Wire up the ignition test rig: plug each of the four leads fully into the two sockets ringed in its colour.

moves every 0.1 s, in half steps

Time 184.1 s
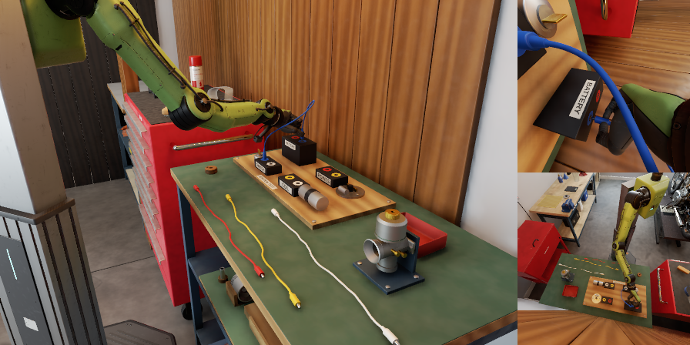C522 R535602580586550507492500600001t518536606i518558608m507545562r490543555e454558497

R499510498
R499510498
hold
Rt501506497i501494497
Rt501507497i501493497
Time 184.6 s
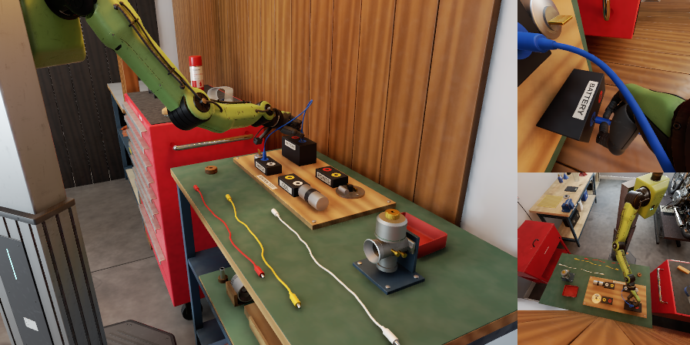C522 R535603580587550507492500600001t518536606i518558608m507545562r490543555e454558497

Rt502509496i502492496
Rt502510496i502491495
Rt502511495i502489494
Rt502511494
hold
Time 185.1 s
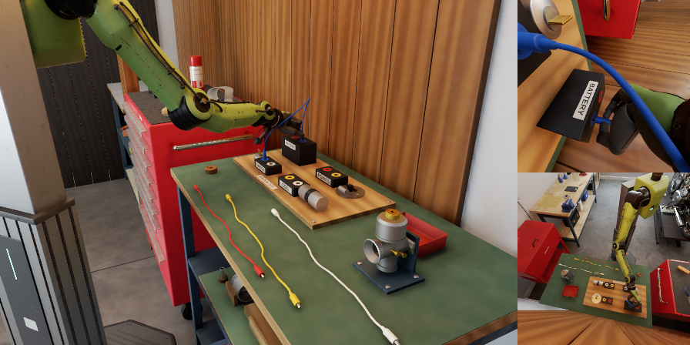C522 R535603580586550507492500600000t517536606i518558608m507545562r490543555e454558497

Rt503514493i503487492m500500501r500500501
R502506499t504521487i505480486m500499501
R502508499t504523485i505478484
R500512497t504523484
R500514497i505478483
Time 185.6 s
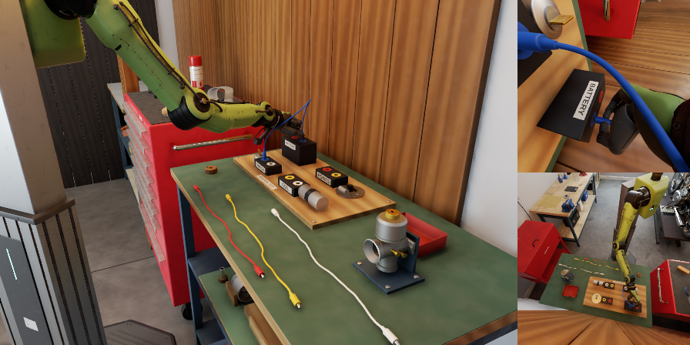C522 R535604580587549508492499600000t517537606i518558608m507545563r490543556e454558497

R502518496498500501500r500500499
R501520494m500501499
R501524494
R503524495
R501526494498500501500
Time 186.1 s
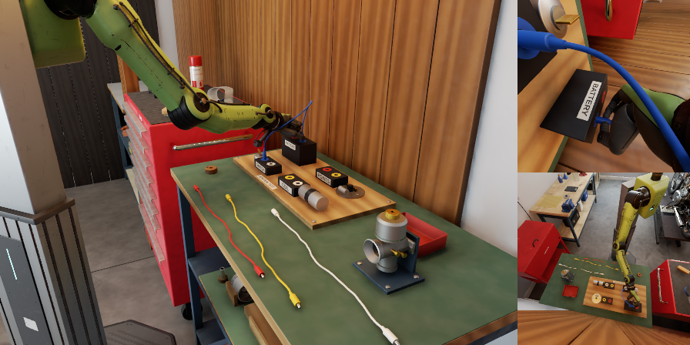C522 R535605580587549508491499600000t517537605i518558608m507546562r490543555e453558498

R501530494
R499532493
R501534492
hold
hold
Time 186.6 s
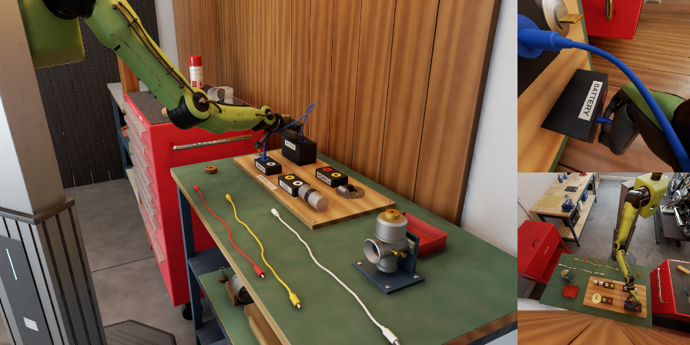C522 R535606580587548509491498600000t515538605i518559608m507546562r490543555e453558499

R501526494
R499520496t504517490i504482488
R500514497t501506497i501493497
R500508497t500499500i500501500
R500504500t500498500i500502500
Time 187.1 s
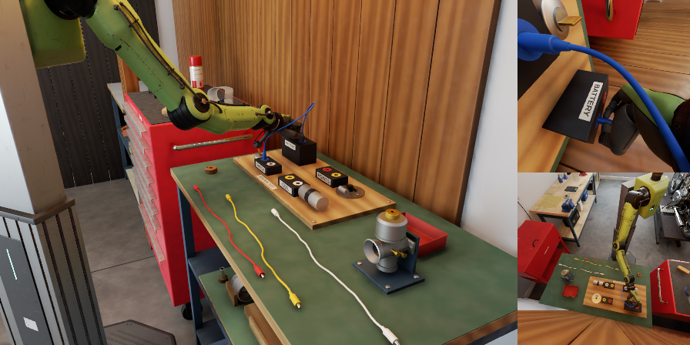C522 R535606580586550508491499600001t514537605i518559609m507546562r490543555e453559498

R501498502t501500500i500500499
R503490503t501499500i500501500
R501490502t500496500i499504500
R501492502t499495500
R501496502500500500500t499495500
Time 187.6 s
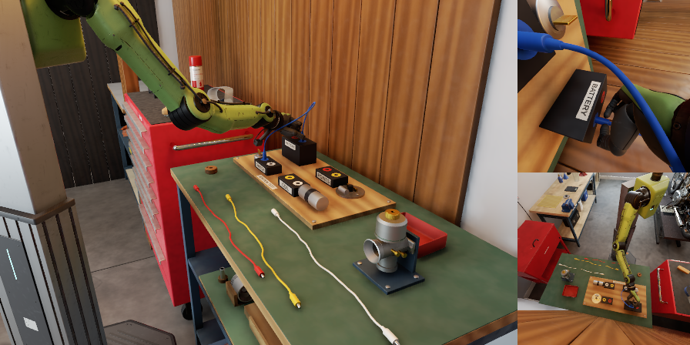C522 R535605580586550507492500600007t515532605i518564608m507546562r490543555e453558498

Rt501498501i500501500m500499504r500498504
R500500500t502499501m500499506r500497506
Rr500497507
R492496499t502498500i500501499m500500506r500499506
R475484498500496500500t501498500m500500505r500500505
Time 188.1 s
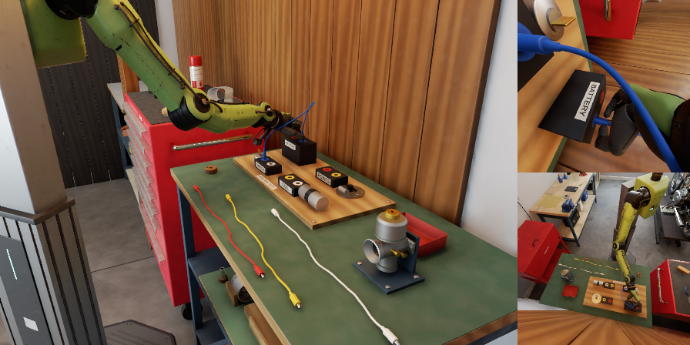C522 R534604580586550508491500600009t517530606i518564608m507544570r490540563e453558497

R455472496501496502500m500499505
R438458494505496506500
R433446491507500512500
R448434484513508518500
R476432478516518523500
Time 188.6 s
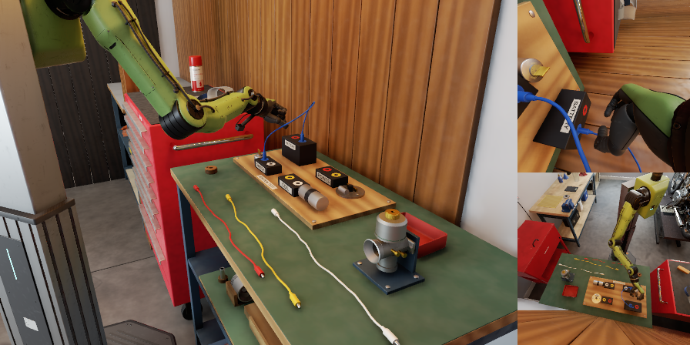C522 R520591577581557510494492599010t517529606i518565607m507543574r490540566e451560485

R512440474519524523500
R540454470519526520500
R556470467521526519500
R560486463522526518500
R558502460524524519500
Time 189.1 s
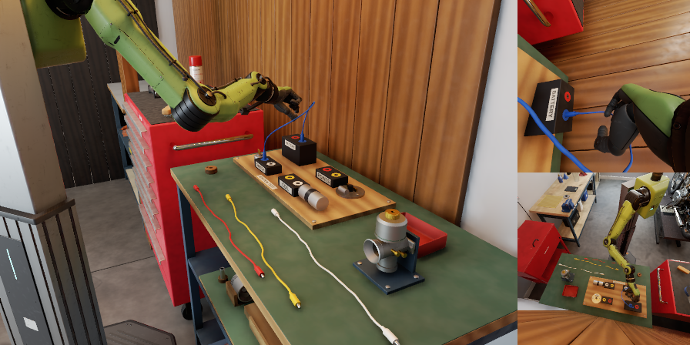C522 R531583569571570505519474595010t517529606i518565607m507543574r490540566e460553478

R550514456522522521500
R539522452519520520500
R527526454518516519500
R519524461516514516500
R513518471510510512500
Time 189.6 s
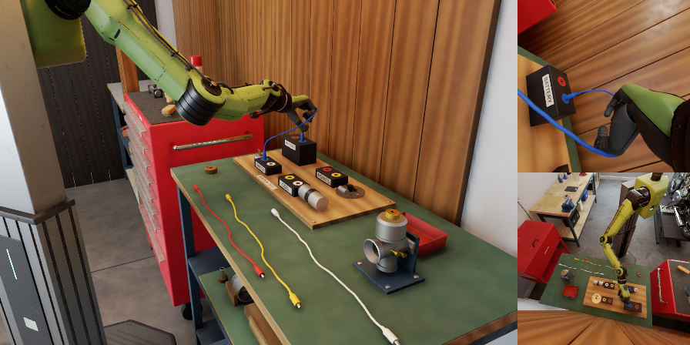C522 R538589557560580507538464585010t517529606i518565607m507543574r490540566e464547470

R506510485
R502502496501502502500
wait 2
Rt500500501
B498500502
B493500508
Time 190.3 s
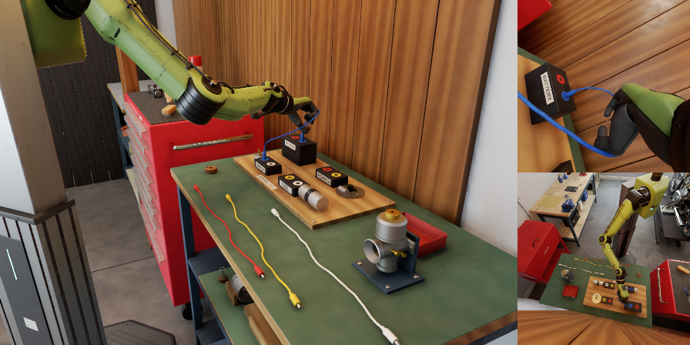C522 R539590556558581507540464584010t517529607i518565607m507543574r490540566e465547469

R497500500 B485500517
B478499527
R496498498 B470499536
B463499543
R497498500 B457498549
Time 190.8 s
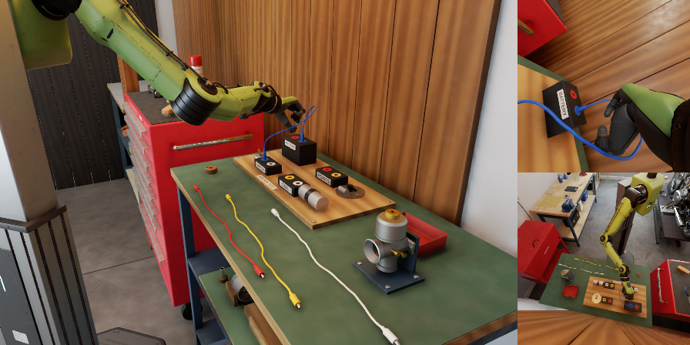C522 R526590563557581513531464588010t517529607i518565607m507543574r490540566e462547469

B451497557
R497498500 B445497564
B441496568
R499498498 B437496574
B433495578
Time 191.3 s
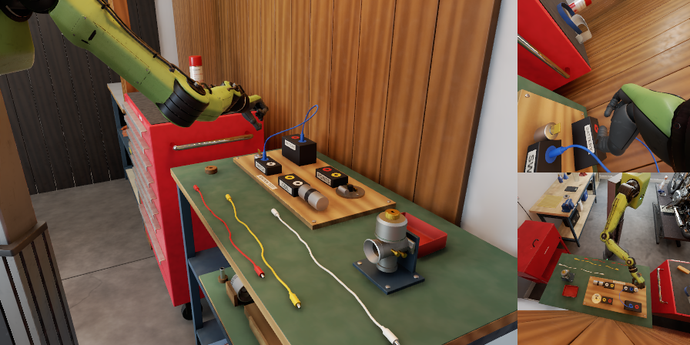C522 R496590572553581526510464593010t517529607i518565607m507543574r490540566e455547466

R500500500500498500500 B429495581
B428494584
B426494584
B426494585
B426494584
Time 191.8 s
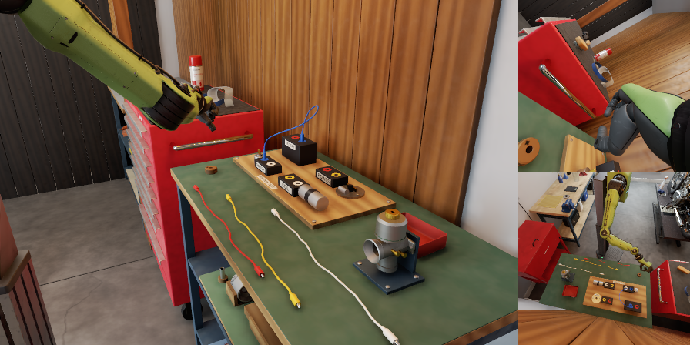C522 R455590573543581541481464591010t517529607i518565607m507543574r490540566e448547459

B427494584
R501502502 B429494582
B431494579
B435495575
B439495569
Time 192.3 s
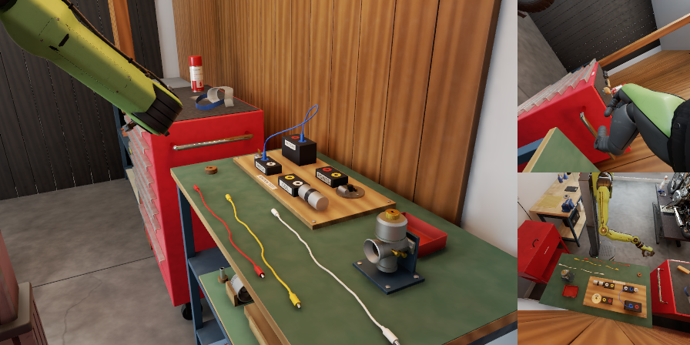C522 R416590561528581552455463581010t517529607i518565607m507543574r490540566e444547451

B444496564
R501502502 B448496558
B454497551
B460497545
B467498536
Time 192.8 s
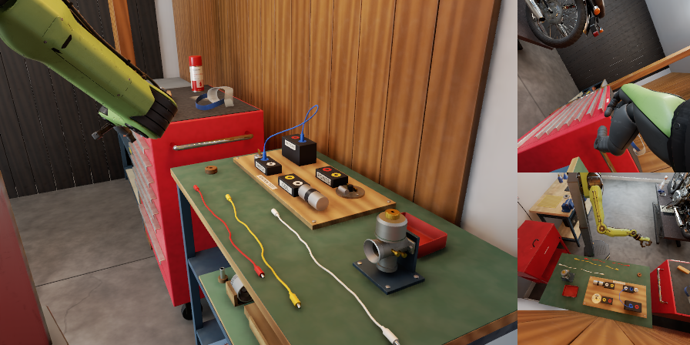C522 R392590547517581557439463570010t517529607i518565607m507543574r490540566e442547444

R500502503 B474498527
B482499517
R501502502 B489499510
R501502502 B496499502
R501500502500500500500 B500499493
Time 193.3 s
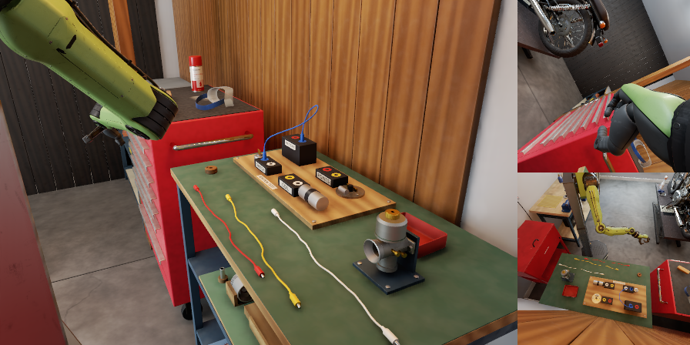C522 R387590541513581558434463566010t517529607i518565607m507543574r490540566e443547442

B501499479
B501499465
R503500497 B500499451
R506498498 B500499440
B499499431
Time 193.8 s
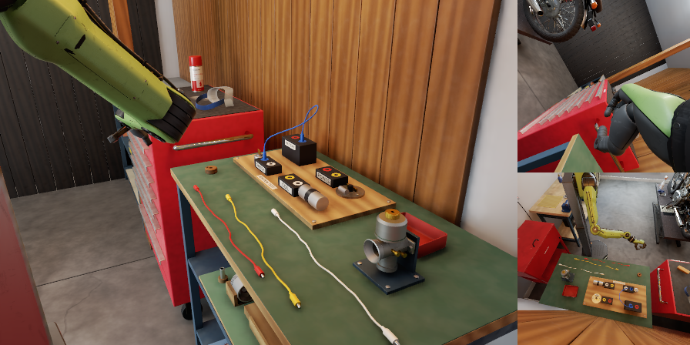C522 R414590539521581555444463575010t517529607i518565607m507543574r490540566e456546433

R502500499500502500500 B500499425
B500499422
B500499423
R500498500 B499499427
B499499433
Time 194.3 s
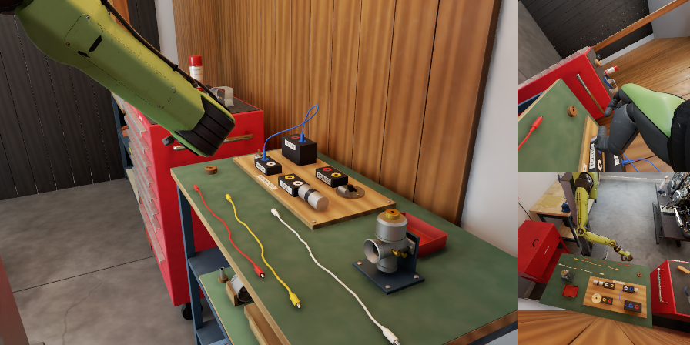C522 R464590526535581547467464587010t517529607i518565607m507543574r490540566e475546412

B499499441
R497500500500500500500 B499499453
R497500503 B499499466
R495500504 B499499481
hold
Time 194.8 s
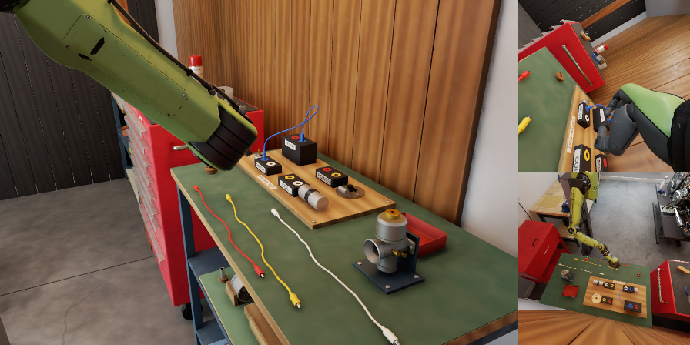C522 R489590512542581541481463591010t517529607i518565607m507543574r490540566e483546398

R495500504
hold
hold
hold
R507504496502504509500t500496499i500503500 B500500500
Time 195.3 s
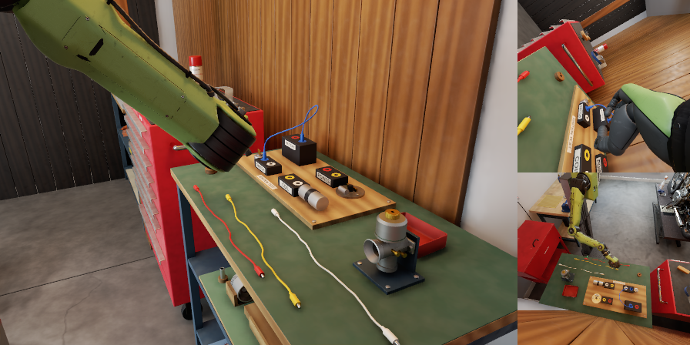C522 R489590512542581541481464591010t517529607i518565607m507543574r490540566e483547398

R514508491503510516500t499489500i499512500
R523512486502516524500t497484507i497519510
R526514484503518529500t498482515i498521518
R526516481506520532500t499484516
R526518478504520533500t501491510
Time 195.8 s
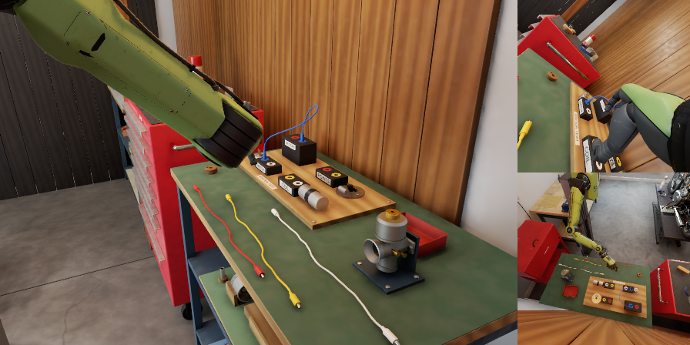C522 R494594508529587539502459591043t515508620i515590624m507543574r490540566e486544396

R526520478504522533500t501495504
R525522477504522533500
R524522475504524533500t499499501
R523524471503524532500
R521524469503524532500t499500500
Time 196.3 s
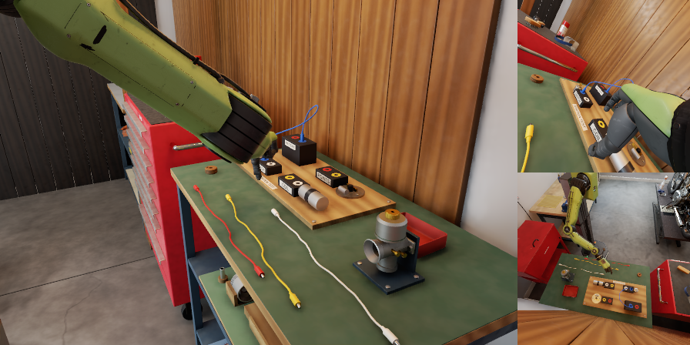C522 R499599502510592538532461586048t515503625i515590625m507543574r490540566e489542392

R522526467501524530500
R520526465501526530500
R519528463501526530500
R518530459501526530500
R517532458500528528500
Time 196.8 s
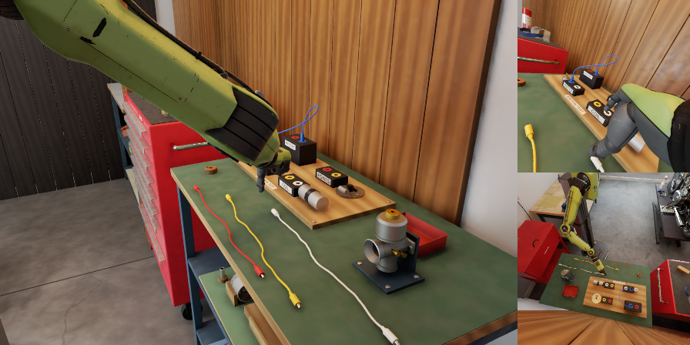C522 R504607493494592539560472575048t515504624i515590625m507543574r490540566e492540388

R515532456499530527500
R514532457500530526500
R512532459500530526500
R511532460502530524500
R507528468502530522500
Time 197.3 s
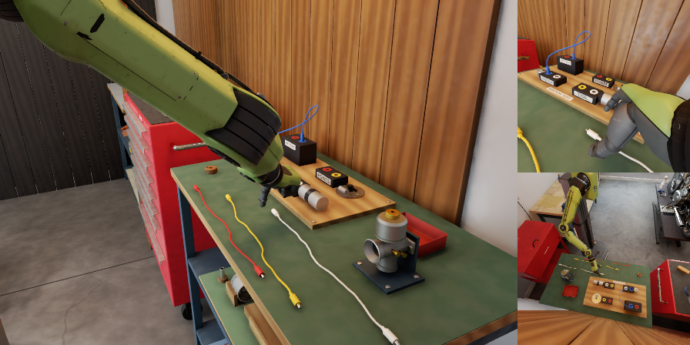C522 R507615482483589543583489555048t515504624i515590625m507543574r490540566e492540383

R504524476504530520500
R500518490504528517500
R497514500503522513500
R498506504502512506500
hold
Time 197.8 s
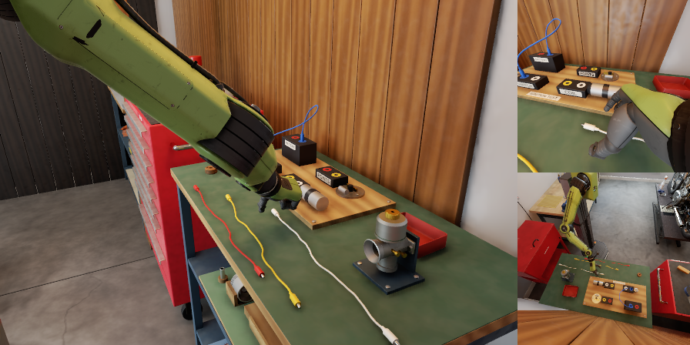C522 R508619480481585549593499537048t515504624i515590625m507543574r490540566e489543382

hold
hold
hold
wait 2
R488500502501498502500
R478500502502500506500
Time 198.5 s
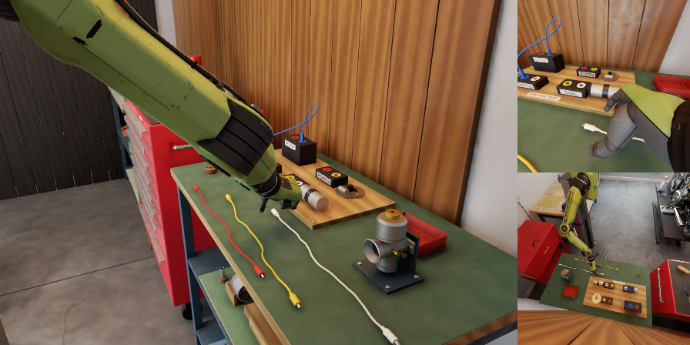C522 R507619480481585550593500537048t515504624i515590625m507543574r490540566e489543382

R477502504507506512500
R481504505510512518500
R485508507512518521500
R489512506511522522500
R494522505506518516500
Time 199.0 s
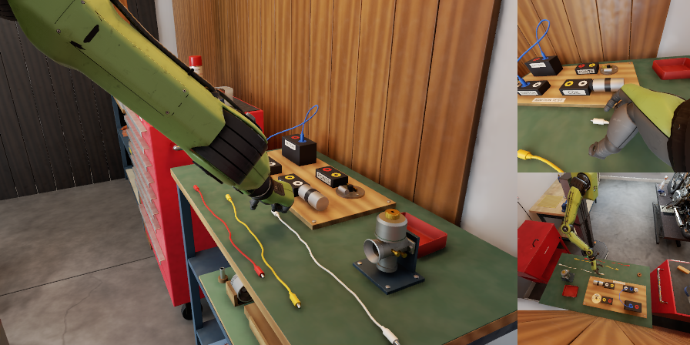C522 R502620482475577559596512526048t515504624i515590625m507543574r490540566e487546382

R495528504501512507500
R497528503497506503500
R498522501
R493512498497498500500
R489504493499496498500
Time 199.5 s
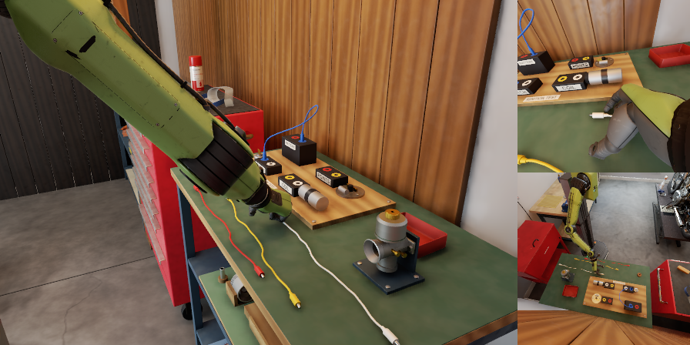C522 R501626482475576560597515521048t515504624i516590626m507543574r490540566e482551384

R484502490497494500500i499500500
R483502488497494500500i499500500
R483502488498494501500
R484502490500494500500
hold
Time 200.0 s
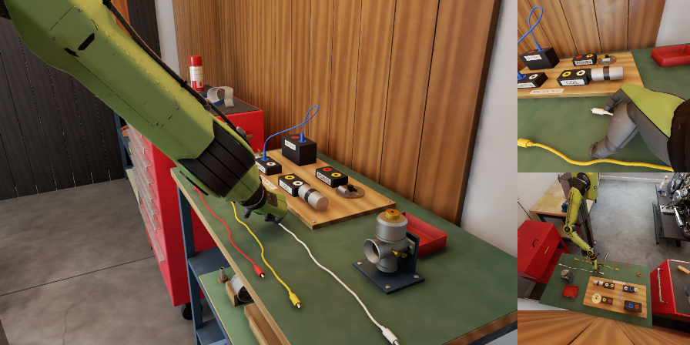C522 R498626480472577558595515526049t515504624i516592625m507543574r490540566e483550382

R495500497i499498500
R499492498500498500500
R502482499502496499500t500501499i499496497
R503472497502492496500t501506494i501489484
R505470496501488492500t501511485i501489483
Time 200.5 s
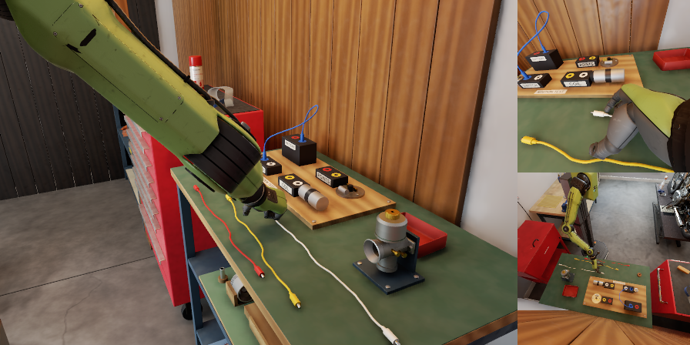C522 R497623480472577557595513529043t515506623i515584621m507543574r490540566e485548380

R516482500497488487500t501510484i502491486
R525498502496490485500t500509487i501491495
R529508504493494485500t501509495i501495499
R528512503491496486500t500506498i501495498m500500499r500500499
R525512502494498489500t500502500i500497500m500500501r500500501
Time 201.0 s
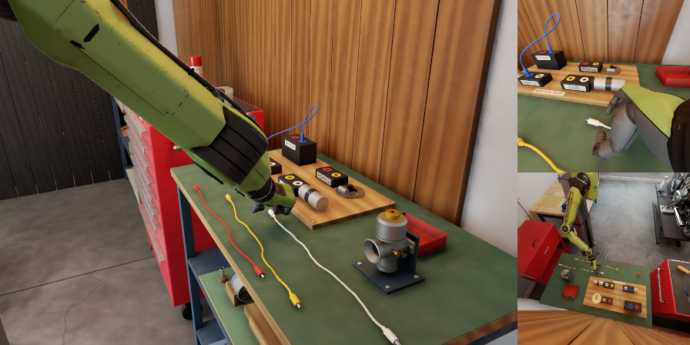C522 R504622480477583551593504536021t517521607i517572607m507543574r490540566e487546382

R521508501495498491500t500501499
R511504501t500501500i500499501r500500501
Rt501503500
Rt500507498i501493497m500500498r500500498
Rt500503500i500497500m499500500r500500499
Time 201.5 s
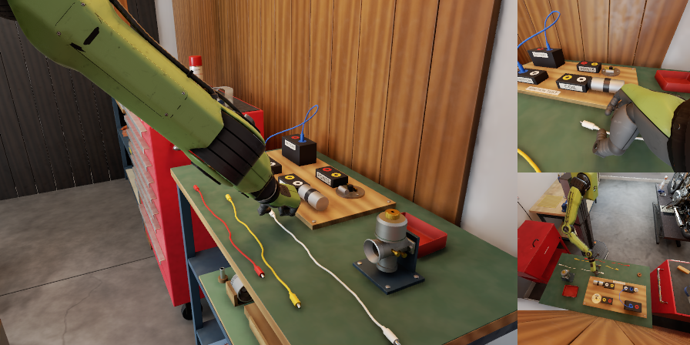C522 R506624480480585549593501537016t517525606i517568607m507543574r490540566e486546383

Rt500503500i500497501
Rt501502501m500500501r500500501
Rt501502499i501496499m500500499r501500500
R500500500t501509496i502489495m500500497r500500497
Rt500500499i500498499m500501500r500499500
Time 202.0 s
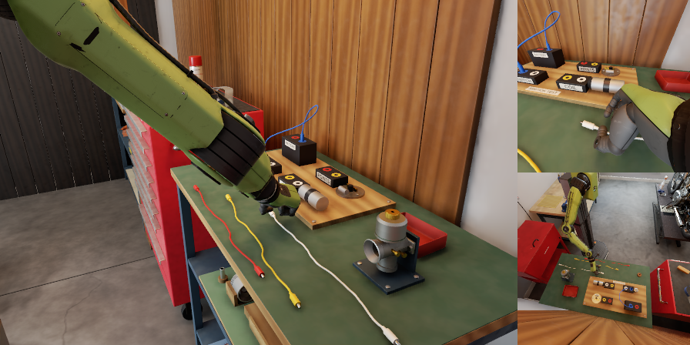C522 R506624480480585549593501537007t518530605i518562606m506543573r490540565e486546383

Rt500499501i499503501m500500501r500500501
Rr500500502
Rm500500501
hold
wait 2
R498504510
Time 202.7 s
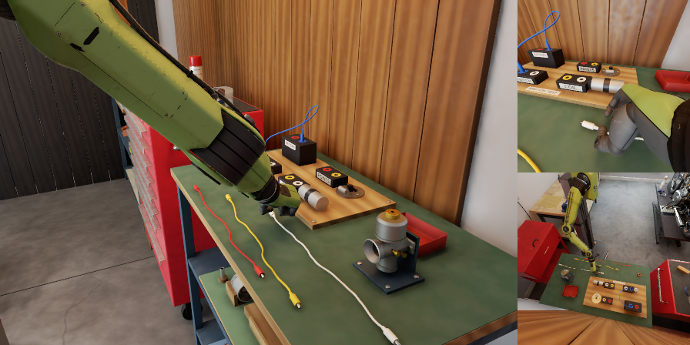C522 R507624480480585549593501537010t518529606i518565607m506544574r490540566e486547383

R494510521
R489518527499500498500
R487522529
R490526526497502500500
R494528518498502501500t500501500
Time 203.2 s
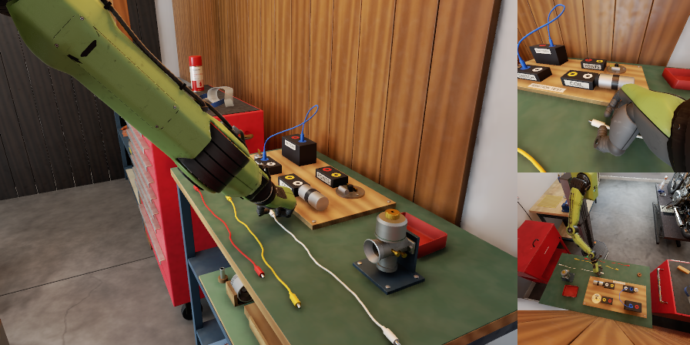C522 R504628486480585548593501537010t518529606i518565607m506544574r490540566e479552390

R496526511t500503499i500497499m500500499
R499520506t500502500i500498500m500500501
R498512501t500504499i500496499m500500499r500500499
R499506498t501507498i501494498m500500497r500500497
Rt501510496i502491496
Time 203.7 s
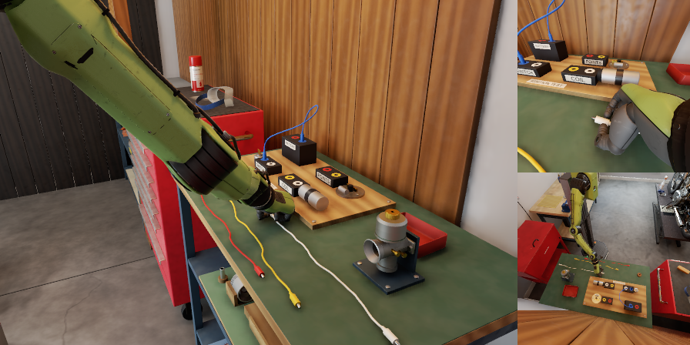C522 R504632487480585548593501537004t518533605i518561606m506543573r490540565e476554393

Rt501509496i502492496m500500497r500500497
Rt500508497i501493497m500500497r500500497
Ri501492497m500500497
Rt501508496m500500497r500500497
Rt501508496i502491497m500500497r500500497
